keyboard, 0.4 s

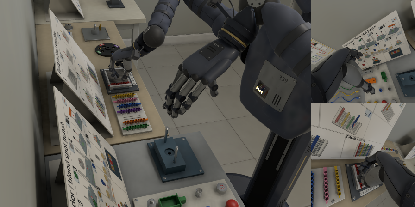R -80 683 1024, -6 100 2, -93 -6 36, 12, tips 15 33 124, 24 60 125, 6 61 126, -10 40 66, -22 39 59. L 109 407 545, 0 100 0, 87 0 49, 96, tips 15 12 123, 21 -106 124, 4 -106 125, -13 -107 122, -28 -104 102. Camera 742, 5 61 79, 100 -8 0

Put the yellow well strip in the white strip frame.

R> d2 s11 q20
